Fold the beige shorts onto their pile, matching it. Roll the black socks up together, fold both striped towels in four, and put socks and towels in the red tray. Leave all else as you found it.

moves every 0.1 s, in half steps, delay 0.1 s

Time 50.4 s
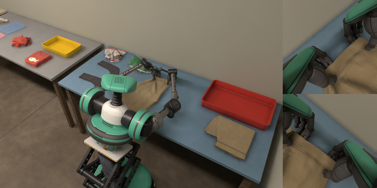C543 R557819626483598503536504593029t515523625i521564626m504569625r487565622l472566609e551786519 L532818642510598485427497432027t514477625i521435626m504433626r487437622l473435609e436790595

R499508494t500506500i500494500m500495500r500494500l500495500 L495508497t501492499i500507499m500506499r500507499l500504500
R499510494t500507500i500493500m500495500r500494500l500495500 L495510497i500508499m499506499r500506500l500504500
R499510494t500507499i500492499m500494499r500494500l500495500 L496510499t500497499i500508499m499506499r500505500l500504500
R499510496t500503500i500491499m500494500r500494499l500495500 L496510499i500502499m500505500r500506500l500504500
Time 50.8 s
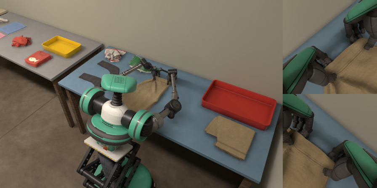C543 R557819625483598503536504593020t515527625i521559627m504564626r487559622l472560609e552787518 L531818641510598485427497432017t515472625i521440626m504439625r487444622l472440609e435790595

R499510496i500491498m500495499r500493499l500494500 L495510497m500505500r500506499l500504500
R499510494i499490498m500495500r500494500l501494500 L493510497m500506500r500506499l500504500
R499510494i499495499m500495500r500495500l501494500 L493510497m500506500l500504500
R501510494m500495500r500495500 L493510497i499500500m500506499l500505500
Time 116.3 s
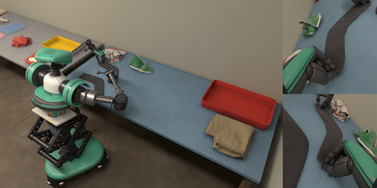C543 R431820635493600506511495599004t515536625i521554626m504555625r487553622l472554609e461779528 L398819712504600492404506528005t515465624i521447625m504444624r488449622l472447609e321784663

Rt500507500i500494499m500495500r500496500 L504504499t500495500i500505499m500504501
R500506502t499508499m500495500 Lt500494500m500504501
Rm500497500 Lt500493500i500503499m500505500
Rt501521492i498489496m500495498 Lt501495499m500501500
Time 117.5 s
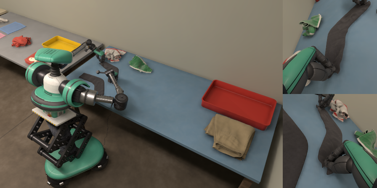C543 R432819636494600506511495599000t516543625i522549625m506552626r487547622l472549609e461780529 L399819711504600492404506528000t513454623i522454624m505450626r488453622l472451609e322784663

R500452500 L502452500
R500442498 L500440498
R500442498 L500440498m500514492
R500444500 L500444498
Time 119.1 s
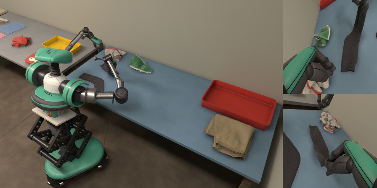C543 R431787636493600506511495599000t516543625i522549625m506552626r487547622l472549609e463770535 L399786710503600492404506527000t512456622i522452625m503448626r488449622l472447609e324769665

hold
Lm501502499
R502502500 Lt501500500
hold
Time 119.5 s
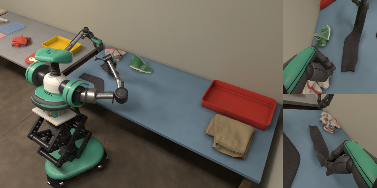C543 R432787636493600506511495599000t516543625i522549625m506552626r487547622l472549609e463770535 L399786710503600492404506527000t512456623i522452625m503448626r488449622l472447609e324769665

hold
hold
L510508488500504500500t501501500i502497501m500501500
L518516478500508500500t501509501i502490502m500493501r499493500l499493501
L525522471500510500500t501521502i503479503m499479503r499482501l499483501
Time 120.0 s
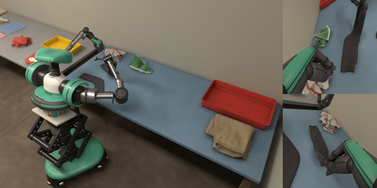C543 R432787636493600506511495599000t516543625i522549625m506552626r487547622l472549609e463770535 L400787709503600492404506529000t512457622i523451625m504448626r488449622l472447609e325769665

L523522473500510500500t501526501i500474501m500479500r500480500l501478500e505512495
L521524474500510500500t501520500i499478500r501487499l501483499e504512497
L518524476500508500500i498489497m501492497r501490499l501490499e506512497
L518524478500508500500t501503500i498495498m500495499
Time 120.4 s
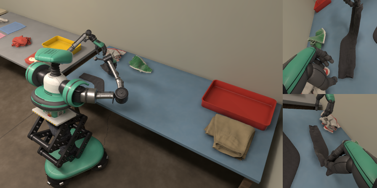C543 R432787636493600506511495599000t516543625i522549625m506552626r487547622l472549609e463770535 L404792704503600492407505535042t514483624i523425627m503427626r488428622l472424610e326772664

L518524478500508500500
L516526479500510500500m500499500r500498500
L515526481500510500500
L513526485500508500500t501499501i499501500
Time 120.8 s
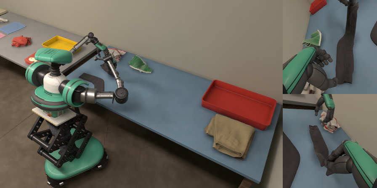C543 R432787636493600506511495599000t516543625i522549625m506552626r487547622l472549609e463770535 L408797699502600492409505541047t514484624i522422626m504423625r488423622l472421609e328774663

L512528486500508500500
L510528488500510500500
L508528488500510500500
L506528491500510500500
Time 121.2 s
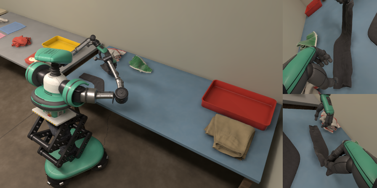C543 R432787636493600506511495599000t516543625i522549625m506552626r487547622l472549609e463770535 L410802697501600492412505547045t515483625i521423626m504423625r488423622l472421609e330776661

L505530493500508500500
L503528495500508500500
L502530498500508500500
L502532500
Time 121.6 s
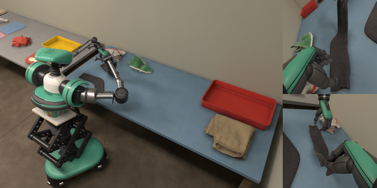C543 R432787636493600506511495599000t516543625i522549625m506552626r487547622l472549609e463770535 L411808696501600491415505552045t515483625i521423626m504423625r488423622l472421609e332777660

L500534500
L500534500
L498530500
L500524498
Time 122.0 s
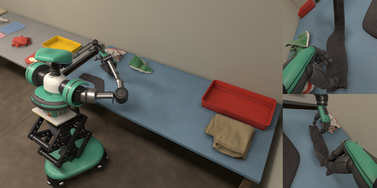C543 R432787636493600506511495599000t516543625i522549625m506552626r487547622l472549609e463770535 L412815696501600491415505553045t515483625i521423626m504423625r488423622l472421609e333779659

L500520498
L500516500
L500512500
hold
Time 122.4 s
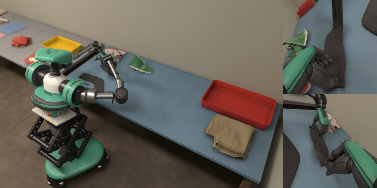C543 R432787636493600506511495599000t516543625i522549625m506552626r487547622l472549609e463770535 L412819696501600492415505553045t515483625i521423626m504423625r488423622l472421609e333781659

Lt500500499
R500500502 Lt500500499
hold
hold
L500508500500500502500t500496501i500507500m500505500r500505500l500504500
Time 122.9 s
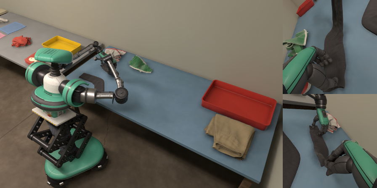C543 R432787636493600506511495599000t516543625i522549625m506552626r487547622l472549609e463770535 L412819696501600492415505553046t515484624i521423626m504423625r488423622l472421609e333781659

L500508500503500506500
Lt500496500i500507499m500505500r500505500l500505500
Lt500495500i500507499m500505500r500505500l500505500
Lt500495500i500506500m500505500r500505500l500505500
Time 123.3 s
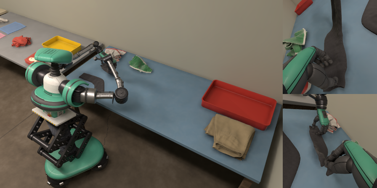C543 R432787636493600506511495599000t516543625i522549625m506552626r487547622l472549609e463770535 L412819695498600494415502553038t515482625i521430626m504427625r488428622l472425609e334780658

Lt500495500m500505500r500505500l500505500
Lt499494500i500505500m500504500r500505500l500505500
Lt500494500i500506500m500504501r500505500l500505500
Lt500494500i500506500m500504501r500505500l500506500
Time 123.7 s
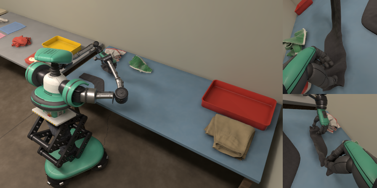C543 R432787636493600506511495599000t516543625i522549625m506552626r487547622l472549609e463770535 L412819696498600494415502553029t515478625i521436626m504434625r488434622l472432609e334780658

Lt500493500i500506500m500505500r500505500l500506500
Lt500493500i500507500m500505500r500505500l500506500
Lt500493499i500507499m500505500r500505500l501506500
Lt500493499i500508499m500505500r500505500l501506500
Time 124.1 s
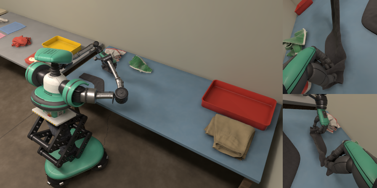C543 R432787636493600506511495599000t516543625i522549625m506552626r487547622l472549609e463770535 L412819696498600494415502553016t515472625i521443626m504440625r488440622l472439609e334780658

Lt500493500i500507499m500505500r500505500l500506500
Li500506498m500504500r500505500l500506500
Lt500494500m500504501r500505500l500506500
Lt500499499i500501500m500505500r500505500
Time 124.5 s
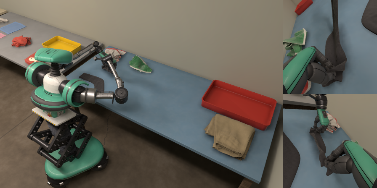C543 R432787636493600506511495599000t516543625i522549625m506552626r487547622l472549609e463770535 L412819695498600494415502553004t515467625i521451625m504446625r488447622l472447610e334780658

Lm500505500r500505500
Lt500494499i500502500m500501500
Lt502478493i499510496m500503498
Lt504463484i498519491m501507495
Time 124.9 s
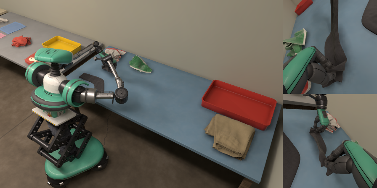C543 R432787636493600506511495599000t516543625i522549625m506552626r487547622l472549609e463770535 L412819695498600494415502553002t515468625i521451625m504451625r488453622l472451610e334780658

Lt506454474i496525486m501511493
hold
Li497526486
hold
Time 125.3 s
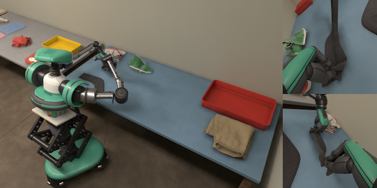C543 R432787636493600506511495599000t516543625i522549625m506552626r487547622l472549609e463770535 L412819696498600494415502553000t515464625i522450626m503450625r488453622l472451610e334780658

hold
L498484502
L496462503m502511494
L495446505
L493442503
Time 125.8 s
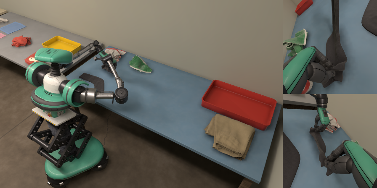C543 R432787636493600506511495599000t516543625i522549625m506552626r487547622l472549609e463770535 L411816696498600494415502553000t515464624i521450626m503450625r488453622l472451610e334779659

L491442504
L491444504
L491444506
L489444508
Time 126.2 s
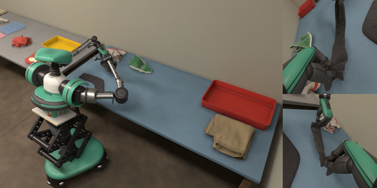C543 R432787636493600506511495599000t516543625i522549625m506552626r487547622l472549609e463770535 L410805697498600494415502553000t515464624i521450626m503450625r488453622l472451610e333775660

L487444509
L487446509
L485446509
L485448509
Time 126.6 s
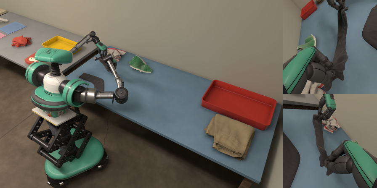C543 R432787636493600506511495599000t516543625i522549625m506552626r487547622l472549609e463770535 L407794698498600493415502553000t515464624i521450626m503450625r488453622l472451610e334768661

L491466506
L496486501
hold
hold
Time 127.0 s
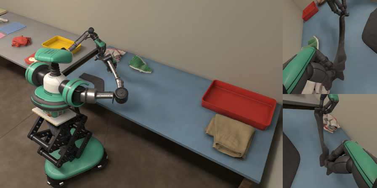C543 R432787636493600506511495599000t516543625i522549625m506552626r487547622l472549609e463770535 L406787699498600493415502553000t515463624i521450626m503450625r488453622l472451610e334763661

hold
hold
B494500500
B481500500
B464500500
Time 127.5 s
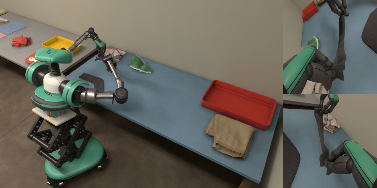C543 R431787636493600505511495599000t516543625i522549625m506552626r487547622l472549609e463770535 L405787699498600493415502553000t515463624i521450626m503450625r488453622l472451610e334763660

R494492491502500498500 B451500500
B445500500
B447500500
B457500500
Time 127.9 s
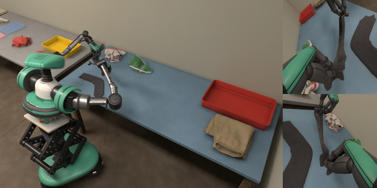C543 R420786619494600506511494599000t516543625i522549625m506552626r487547622l472549609e453770521 L394786682498600494415502553000t515463624i521450626m503450625r488453622l472451610e324763646

B473500500
hold
hold
hold
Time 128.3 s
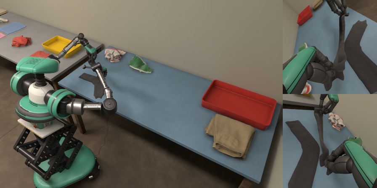C543 R414786610494600506511494599000t516543625i522549625m506552626r487547622l472549609e446770510 L388786674499600494415502553000t515463624i521450626m503450625r488453622l472451610e317763636

hold
hold
hold
hold
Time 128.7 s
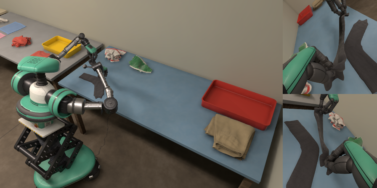C543 R415787611494600506511495599000t516543625i522549625m506552626r487547622l472549609e446770511 L389786675498600494415502553000t515463624i521450626m503450625r488453622l472451610e317763636

hold
hold
hold
R528498495498496500500 L517498495500492500500
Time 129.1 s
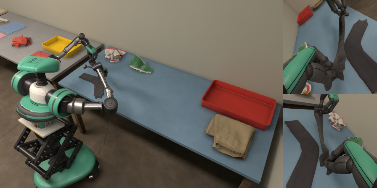C543 R415787611494600506511495599000t516543625i522549625m506552626r487547622l472549609e446770511 L389787675498600493415502553000t515463624i521450626m503450625r488453622l472451610e317763636

R557500491498492500500 L533500490500484500500
R571500489496490501500 L540500486500478502500
R563502488496488501500 L536500487500478502500
R549500491496488499500 L527500491502478502500
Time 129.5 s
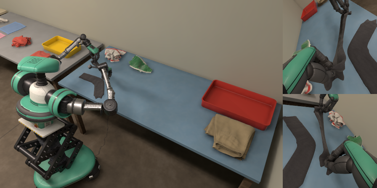C543 R425787610493600503505497600000t516543625i522549625m506552626r487547622l472549609e446770507 L395787673498600493410501544000t515463624i521450626m503450625r488453622l472451610e319764635

R537500493496488499500 L519500492502478500500
R521500494496490499500 L511502494500480500500
R509504496498492500500 L505504495500484500500
R499514496 L497514496
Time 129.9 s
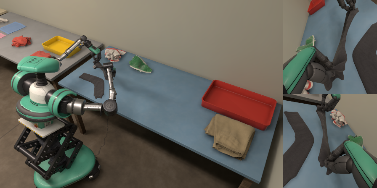C543 R432787608493600500498500600000t516543625i522549625m506552626r487547622l472549609e446770506 L398787672498600493405500530000t515463624i521450626m502450625r488453622l472451610e318768636

R493524495 L491524494
R486532492 L486532492
R484534491 L484534491
R480530490 L482530489
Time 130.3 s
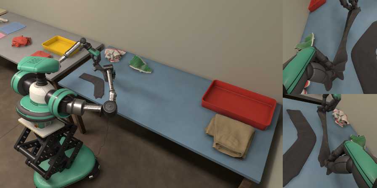C543 R431792607493600500497500600000t516543625i522549625m506552626r487547622l472549609e446771504 L396792671498600494404500528000t515463624i521450626m502450625r488453622l472451610e314774637

R477526488 L479526488498500500500
R475522486 L475522486
R475522484 L473522485
R470520483 L470520483
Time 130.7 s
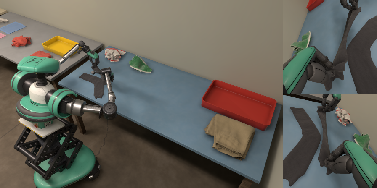C543 R426798605493600500497500600000t516543625i522549625m506552626r487547622l472549609e445772501 L392798668498600493404500528000t515463624i521450626m502450625r488453622l472451610e309781637

R470518483 L468518484
R468518482 L468518484
R468520484 L470520483
R470522483 L470522483
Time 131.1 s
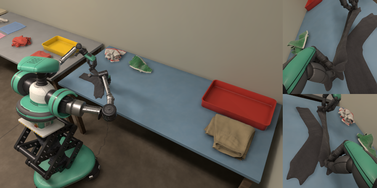C543 R420802601493600500497500600000t516543625i522549625m506552626r487547622l472549609e445773498 L386802665498600494404500528000t515463624i521450626m502450625r488453622l472451610e302788638

R473522485 L472522483
R473522485 L473524485
R475524486 L475524486
R475526486 L475524488
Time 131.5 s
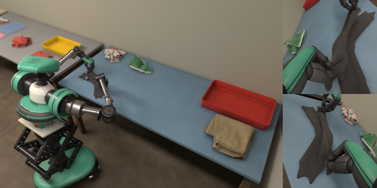C543 R414806599493600500497500600000t516543625i522549625m506552626r487547622l472549609e444773495 L381807662498600494404500528000t515463624i521450626m502450625r488453622l472451610e295794637

R477526486 L477526486e467516496
R475526486 L477528486
R477526486 L477528486
R477530488 L477528488
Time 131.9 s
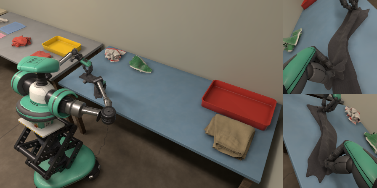C543 R410812596493600500497500600000t516543625i522549625m506552626r487547622l472549609e444773493 L376812659498600494404500528000t515463624i521450626m502450625r488453622l472451610e289798636

R480528490 L478526490
R486518492 L486516492
hold
hold
